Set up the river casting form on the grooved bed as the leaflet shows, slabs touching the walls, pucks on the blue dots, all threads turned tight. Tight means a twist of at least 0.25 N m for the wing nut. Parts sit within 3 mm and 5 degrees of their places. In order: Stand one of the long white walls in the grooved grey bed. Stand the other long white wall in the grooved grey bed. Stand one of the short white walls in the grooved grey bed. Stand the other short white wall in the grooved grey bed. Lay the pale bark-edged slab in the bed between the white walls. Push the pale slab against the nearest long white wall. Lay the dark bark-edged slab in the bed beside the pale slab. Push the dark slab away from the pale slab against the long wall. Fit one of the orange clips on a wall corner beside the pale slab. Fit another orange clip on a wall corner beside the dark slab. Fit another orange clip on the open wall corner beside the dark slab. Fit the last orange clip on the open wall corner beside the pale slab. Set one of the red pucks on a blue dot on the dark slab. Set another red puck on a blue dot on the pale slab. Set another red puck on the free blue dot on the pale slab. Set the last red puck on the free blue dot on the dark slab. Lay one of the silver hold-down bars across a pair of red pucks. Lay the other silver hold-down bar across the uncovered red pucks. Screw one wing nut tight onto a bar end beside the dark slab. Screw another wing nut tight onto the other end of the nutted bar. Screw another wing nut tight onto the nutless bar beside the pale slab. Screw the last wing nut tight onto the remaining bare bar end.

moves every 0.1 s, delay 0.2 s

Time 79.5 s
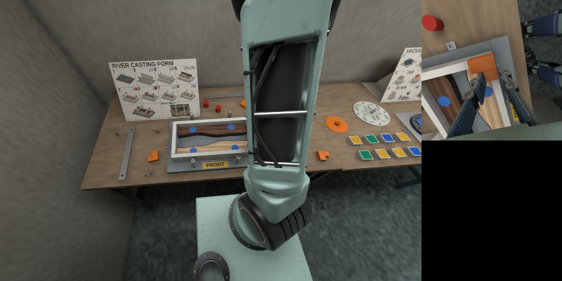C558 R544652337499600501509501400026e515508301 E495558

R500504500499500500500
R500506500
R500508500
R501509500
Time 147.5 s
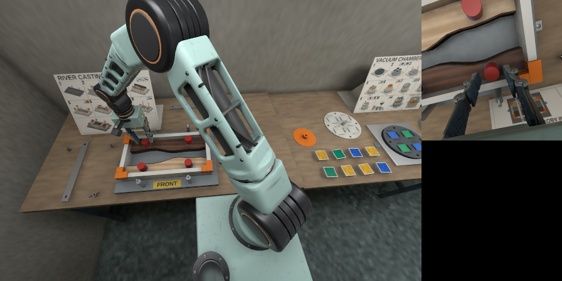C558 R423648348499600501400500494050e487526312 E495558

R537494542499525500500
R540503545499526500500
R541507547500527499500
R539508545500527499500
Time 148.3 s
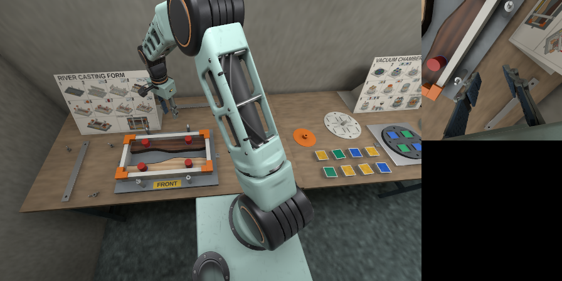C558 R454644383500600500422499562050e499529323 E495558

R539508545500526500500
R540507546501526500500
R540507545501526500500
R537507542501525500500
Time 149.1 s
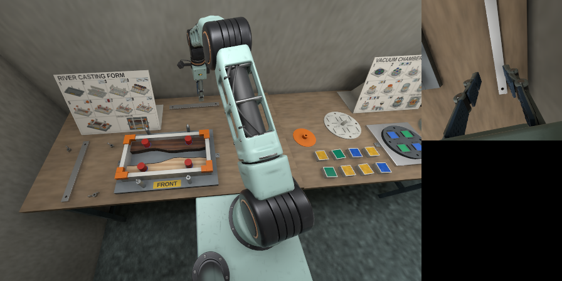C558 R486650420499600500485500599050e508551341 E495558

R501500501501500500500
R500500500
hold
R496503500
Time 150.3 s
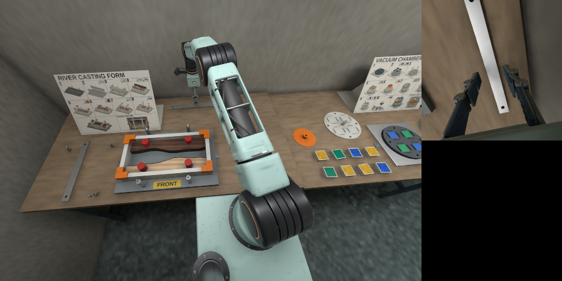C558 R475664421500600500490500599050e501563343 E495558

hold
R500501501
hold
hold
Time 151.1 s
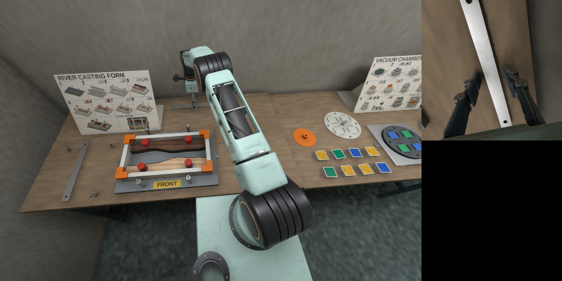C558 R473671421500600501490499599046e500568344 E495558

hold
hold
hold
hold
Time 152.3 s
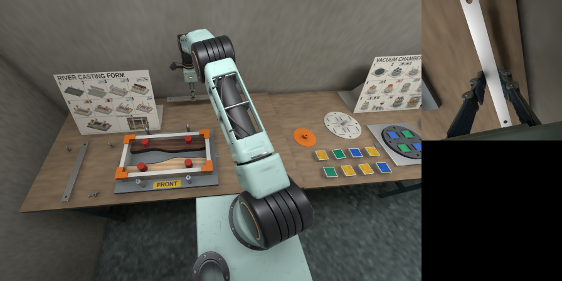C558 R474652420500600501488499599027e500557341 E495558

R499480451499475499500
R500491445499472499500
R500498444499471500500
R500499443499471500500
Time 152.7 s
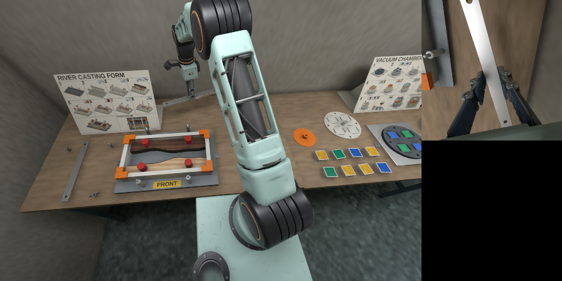C558 R473640400500600502453498588027e504530326 E495558

R500499443499471499500
R499499445499471499500
R499500443498470500500
R500499443499471500500
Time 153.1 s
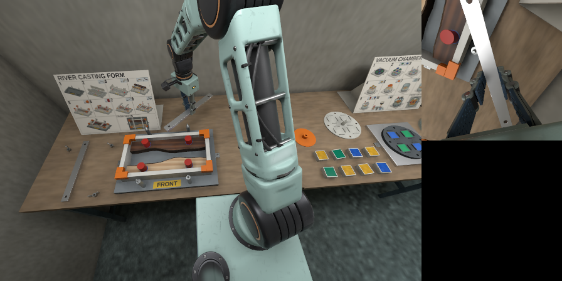C558 R473640378500600502423499563027e508520317 E495558

R500499444499472500500e506481472
R500500444499472499500
R499501447499473499500
R500502451499475500500
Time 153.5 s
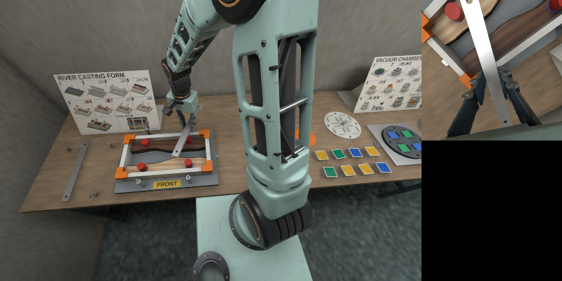C558 R473640351500600502402499518027e513508301 E495558

R500506464499481500500
R500513483499491500500
R499513496
hold
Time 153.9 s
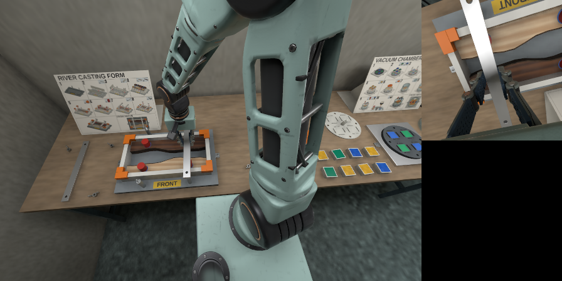C558 R473642336499600502400500491027e514505296 E495558

R501500500
hold
hold
R500500501
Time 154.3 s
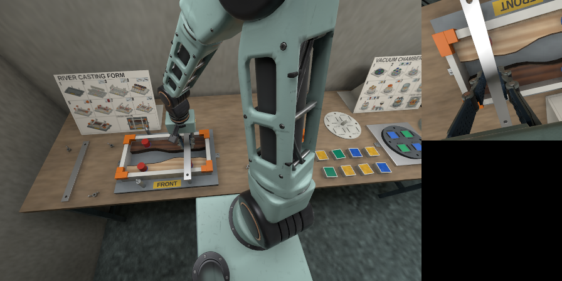C558 R473645335499600501400500491027e513506298 E495558

R500502501500500499500
R500506500
R500510500
R500512500
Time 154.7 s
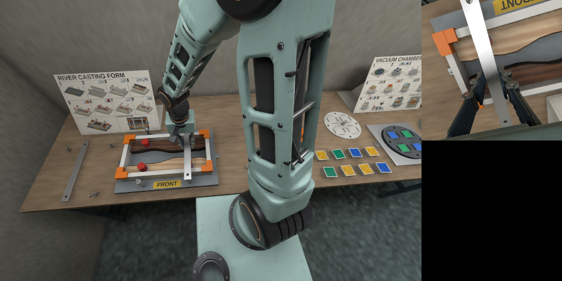C558 R473647335500600501400500491027e512507299 E495558

R500512500
R500507499
R500502500
hold
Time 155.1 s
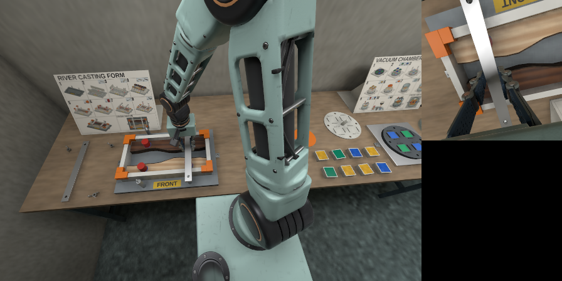C558 R473651336500600501400500491028e510509302 E495558

R500501500
R500502500500500500523
hold
hold
hold
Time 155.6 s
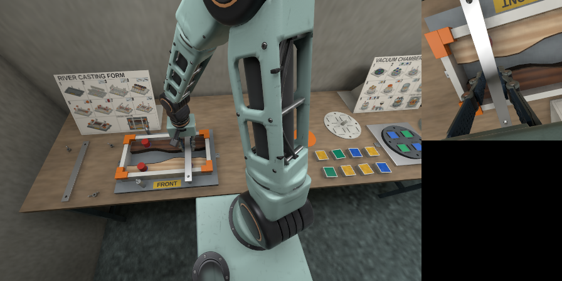C558 R473652336500600501400500491038e510509302 E495558

hold
hold
R500498500
R499491500500501500500
R497483501500504500500
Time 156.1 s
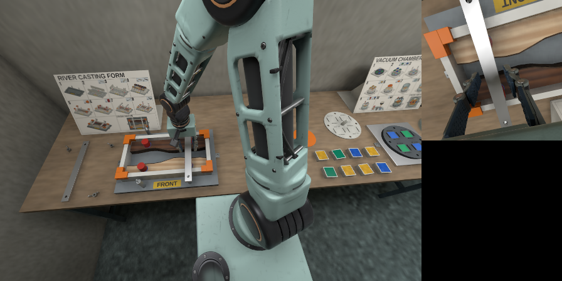C558 R473652336500600501400500491051e510509302 E495558

R489480503500514500500
R480481505500526500500
R472489507500535500500
R468496509500541500500
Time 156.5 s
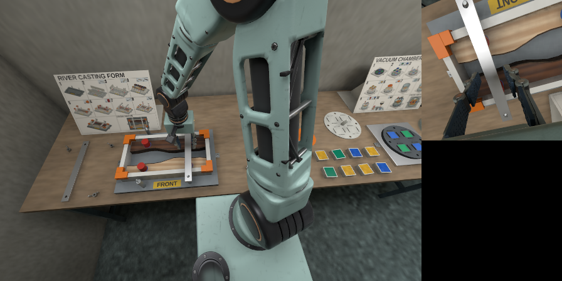C558 R470644336500600501400500506051e510507298 E495558

R468500509500542500500
R468500509500543500500
R468500509500542501500
R468500509501542501500e474511498
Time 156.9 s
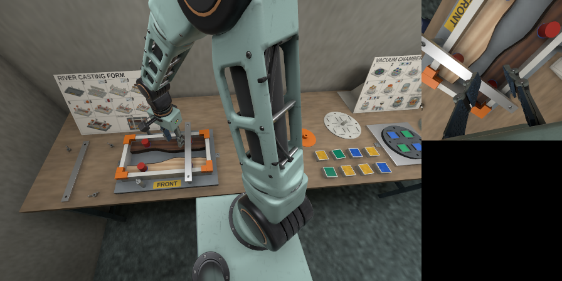C558 R456642340501600500421500562051e501511299 E495558

R468500509501542500500e473511496
R467499508500543500500e474513497
R468499509500543500500
R468500509501542501500
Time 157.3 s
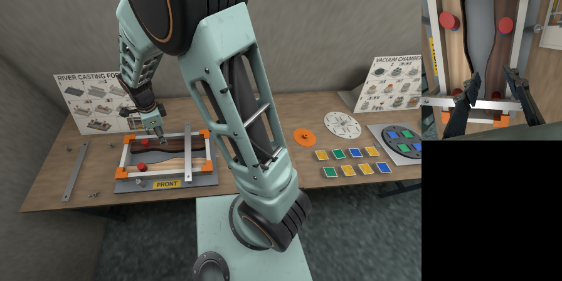C558 R444642343500600500465500594051e492514298 E495558

R468500508501542501500
R468500508500542500500
R468499509500542500500
R468500509501542500500
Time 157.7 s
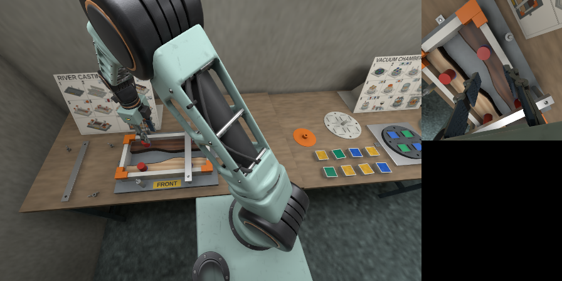C558 R428642347500600500537500593051e478523297 E495558

R468500509501543501500
R469500508501541501500
R471501508500539500500
R473504507500535500500
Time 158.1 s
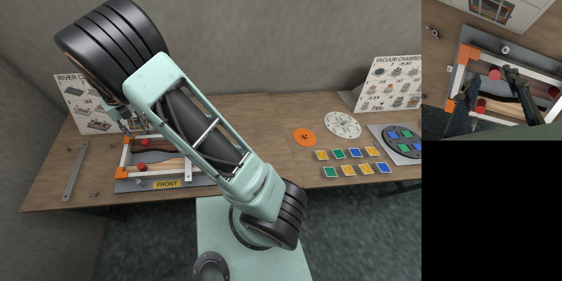C558 R414641351500600500585500553051e468532296 E495558

R483511505501523501500
R492515502501511501500
R498510501
hold
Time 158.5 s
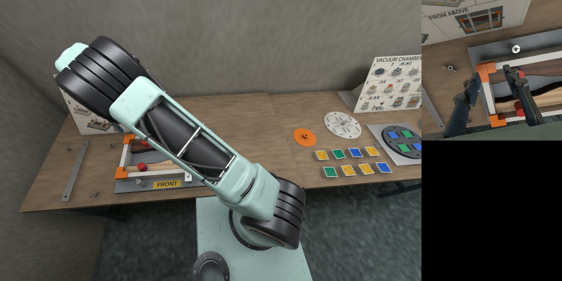C558 R405644353500600500599500513051e462540296 E495558

hold
hold
hold
R500500501
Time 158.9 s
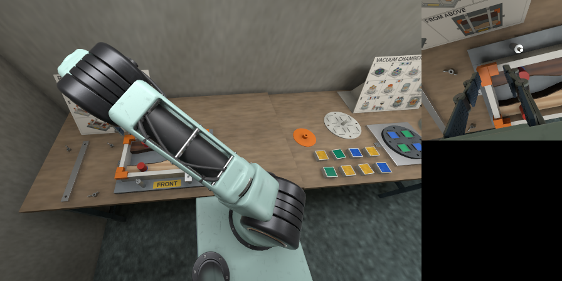C558 R404646353500600500599500511051e462541297 E495558

B498503500
B496507500
B493511500
B490515500
B487520500
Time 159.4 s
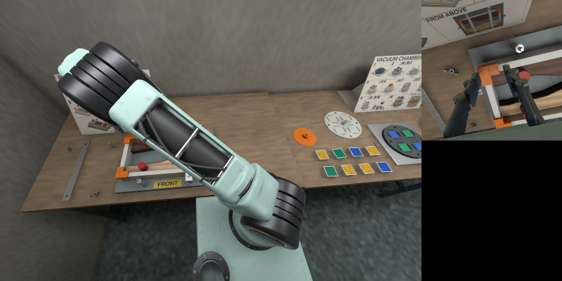C558 R404646353500600500599500511051e461541296 E495558

B484524500
B482527500
B481530500
B479533500
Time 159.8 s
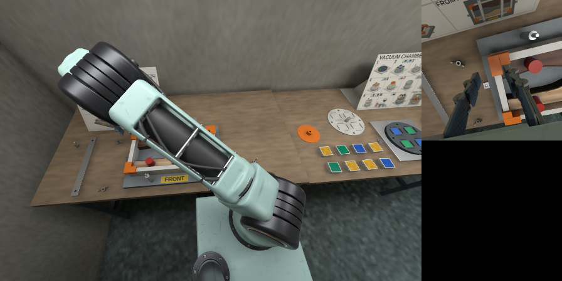C558 R404646353500600500599500511051e460541295 E495558

B477535500
B477536500
B476537500
B475538499
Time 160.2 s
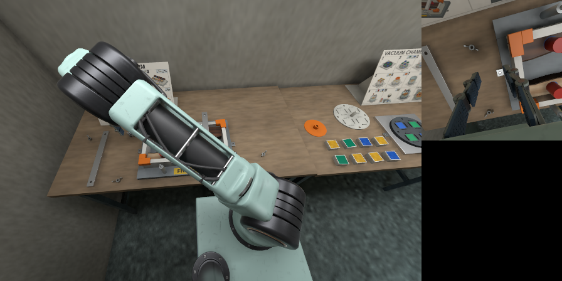C558 R404646353500600500599500511051e460541295 E495558

B475538500
B477536500
B477535500
B478534500
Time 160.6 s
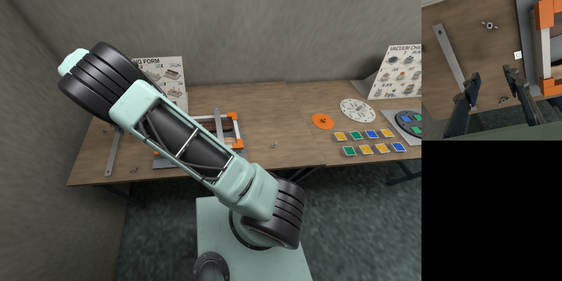C558 R404646353500600500599500511051e460541295 E495558

B480532500
B482528500
B484524500
B486521500
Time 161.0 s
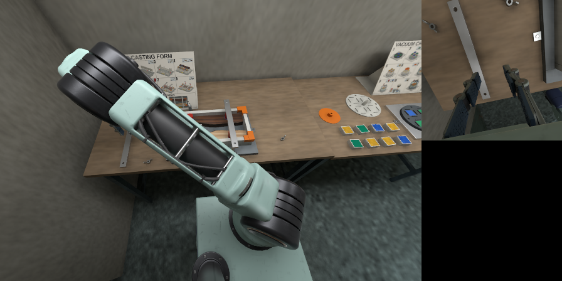C558 R404646353500600501599500511051e461541296 E495558

B489517500
B492512500
B495507500
hold
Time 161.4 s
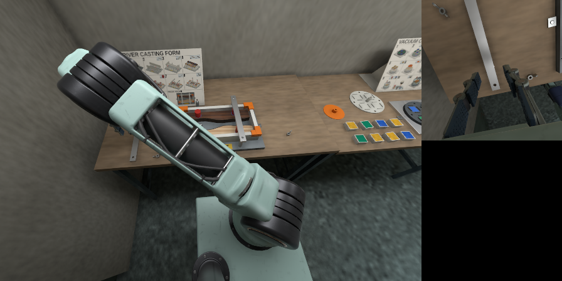C558 R404646353500600501599500511051e462541296 E495558

hold
hold
R500508506
R498517513
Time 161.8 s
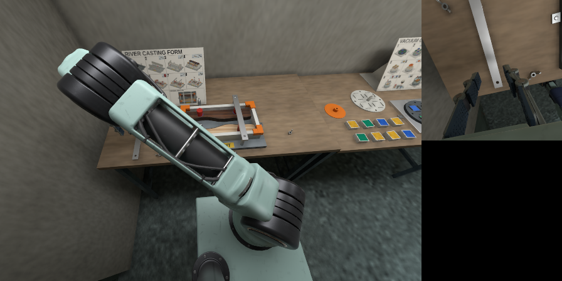C558 R404646353500600501599500511051e462541297 E495558

R497528522
R497536528
R498538527
R498536521
